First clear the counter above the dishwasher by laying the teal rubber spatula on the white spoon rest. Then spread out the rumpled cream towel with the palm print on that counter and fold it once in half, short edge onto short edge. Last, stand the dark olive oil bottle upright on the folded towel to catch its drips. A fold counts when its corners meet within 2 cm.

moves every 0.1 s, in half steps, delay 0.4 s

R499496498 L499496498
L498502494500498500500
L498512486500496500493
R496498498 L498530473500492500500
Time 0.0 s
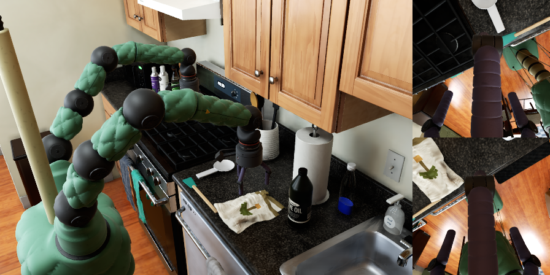C529 R523689498500600500547500412102e453596454 L472681633500600500547500412102e396605591

L499548456500488500491
L501570441500484500500
L501586428500478500493
L503596421500476500500
L501600416502474499493
L501600416502476499500
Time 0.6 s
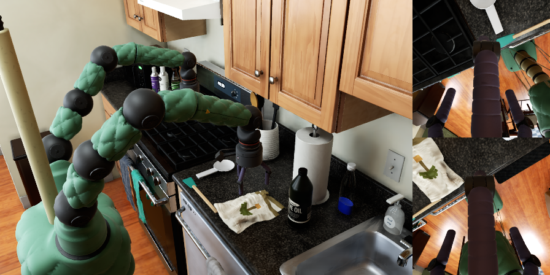C529 R523689498500600500547500412102e453596454 L473686630500600500550500414089e396604591

L500600415499476498493
L501600416499476498500
L501602416499474498494
L501602416500474500500
L501602416500474500495
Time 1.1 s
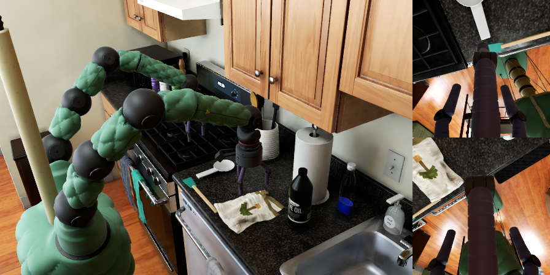C529 R523689498500600500547500412102e453596454 L474706614500600500564501423076e399605588

L501596419500476500500
L501586428502478499500
L500568442499482498500
L499546459499488498500
L497526476
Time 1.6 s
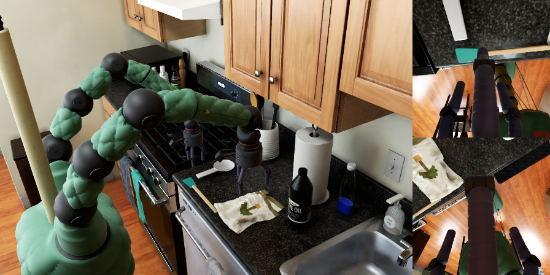C529 R523689498500600500547500412102e453596454 L474728596500600500577500437058e407611586

L498512489
hold
hold
hold
hold
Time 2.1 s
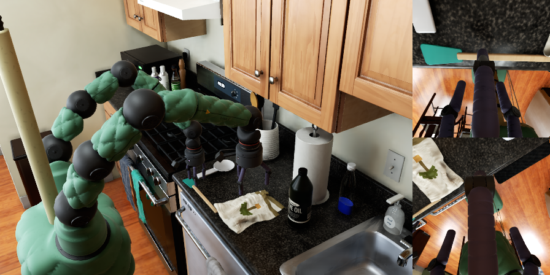C529 R523689498500600500547500412102e453596454 L475743585500600500584500446058e414618583

hold
L496494501
hold
L496494501
hold
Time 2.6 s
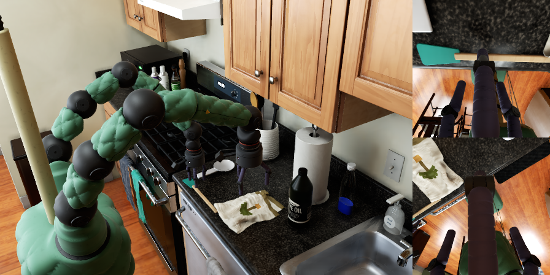C529 R523689498500600500547500412102e453596454 L475743584500600500585500447058e415618583

L497496500
hold
hold
L497508500
L497520500
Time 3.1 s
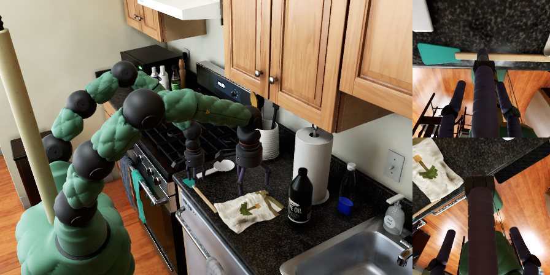C529 R523689498500600500547500412102e453596454 L475743584500600500585500447058e414618583

L497540500
L497552500
L497558500502500499500
L497554500
L499540498
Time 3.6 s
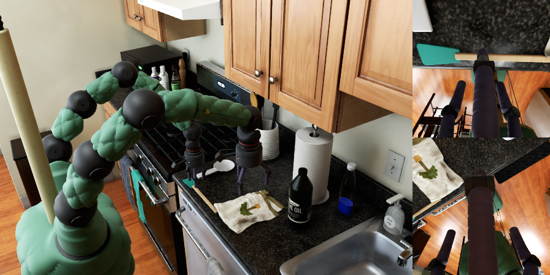C529 R523689498500600500547500412102e453596454 L475744584500600500584500447058e415619583

L497524500
L497510500
hold
hold
L499498498500500500460
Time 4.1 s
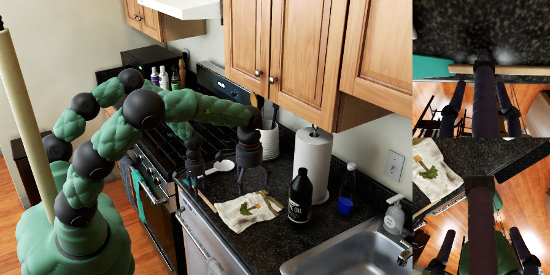C529 R523689498500600500547500412102e453596454 L475756584500600500585500447058e419626585

L499498498500500500460
L497496500500500500460
L498496501
hold
L497498500500500500460
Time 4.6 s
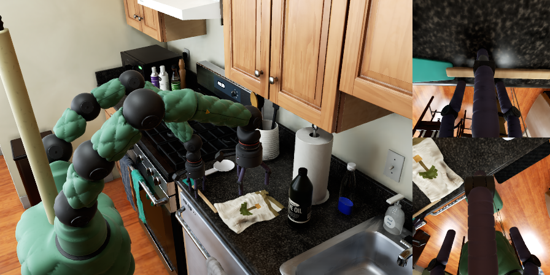C529 R523689498500600500547500412102e453596454 L475757584500600500585500447058e419628585

L497498500500500500473
hold
hold
hold
hold
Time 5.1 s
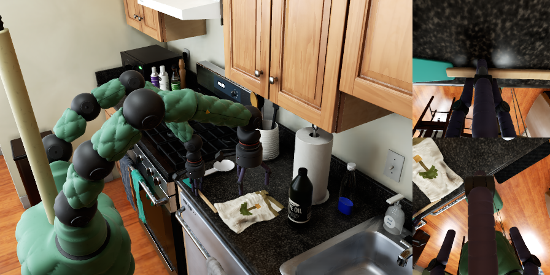C529 R523689498500600500547500412102e453596454 L475757584500600500585500447025e419628585

hold
L494492505
L491486511
L487470522
R497496500 L487454527500502500500
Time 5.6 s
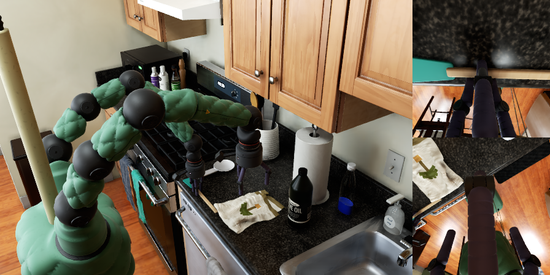C529 R523689498500600500547500412102e453596454 L475757584500600500585500447024e419628585

L488444532500506500500
L491440532500514500500
L498450531500522500500
L505460533500532500500
L511476530500538500500
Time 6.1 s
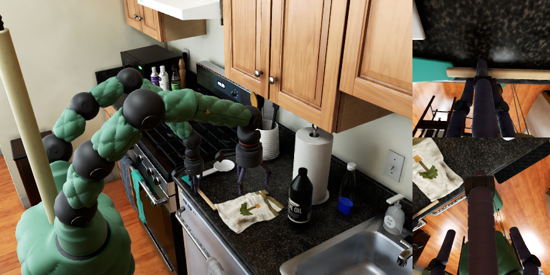C529 R523689498500600500547500412102e453596454 L473754587500600500584500446024e417625586

L515482532500544500500
L516488531500546500500
L518488532500546500500
L518490532500546500500
L516492531500546500500
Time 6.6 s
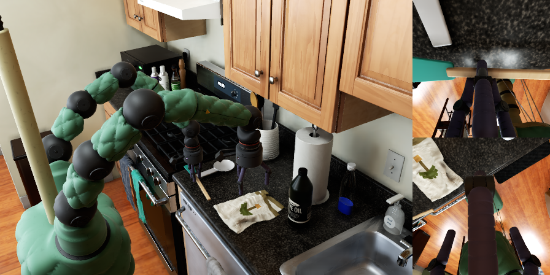C529 R523689498500600500547500412102e454596454 L474744594500600500574500433024e413620588

L515494532502546499500
L515496532502546499500
L516500531502546499500
L518498532500546500500
L516498531500546500500
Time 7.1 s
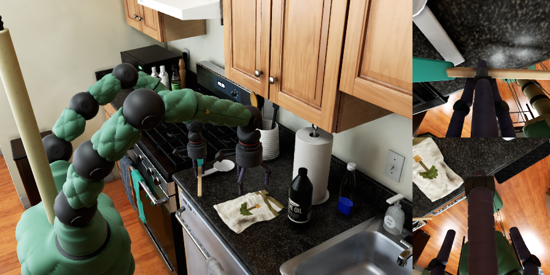C529 R523689498500600500547500412102e453596454 L478743601500600500547500412024e414622590

L516500531500546500500
L516500531502546499500
L516500531502546499500
L516498531502546499500
L516498531500546500500
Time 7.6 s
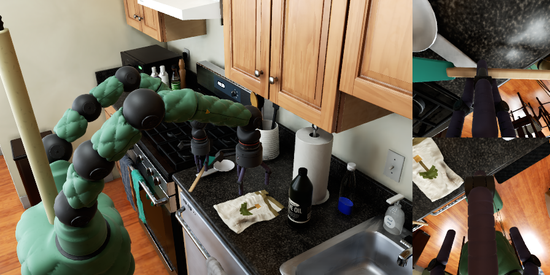C529 R523689498500600500547500412102e453596454 L481743608500600500515500401024e415626592

L518498532500546500500
L516500531500544500500
L514500528500540500500
L511498525502536499500
L509496519502528499500
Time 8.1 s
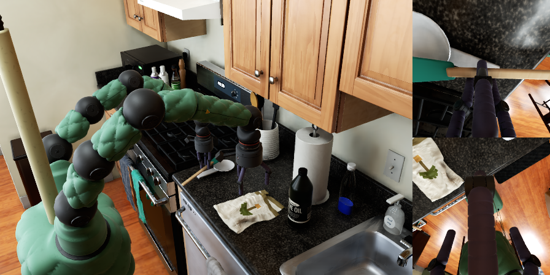C529 R523689498500600500547500412102e453596454 L485744614500600500481500402024e417630593

L505498512500518500500
L502496506500510500500
hold
L497496500
hold
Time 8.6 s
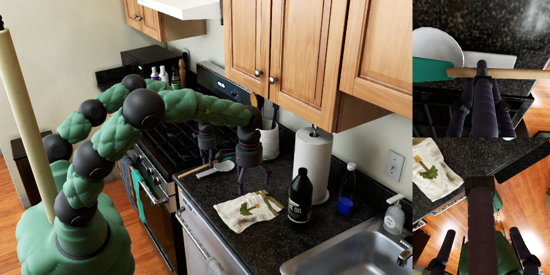C529 R523689498500600500547500412102e453596454 L489744620500600500454500411024e419635594

hold
hold
L499504498
L499510498
L499522498
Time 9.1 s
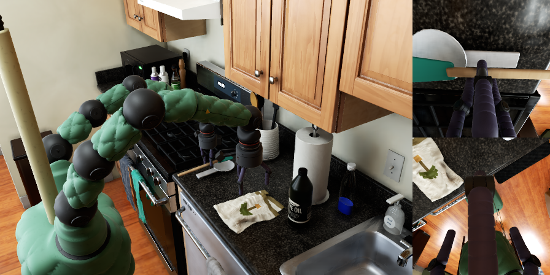C529 R523689498500600500547500412102e453596454 L489744621500600500450500414024e419636595

L499528498
L497532500
L497530500
L497522500
L499512498500500500525
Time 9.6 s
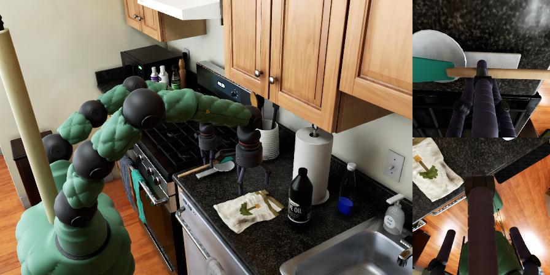C529 R523689498500600500547500412102e453596454 L489746621500600500450500413024e420637595

L499502498
hold
hold
hold
hold
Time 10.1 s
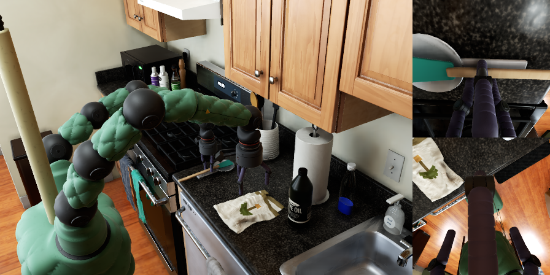C529 R523689498500600500547500412102e453596454 L489752621500600500450500414024e421641595

hold
L497490500
L497482500
L497468500
L497456500
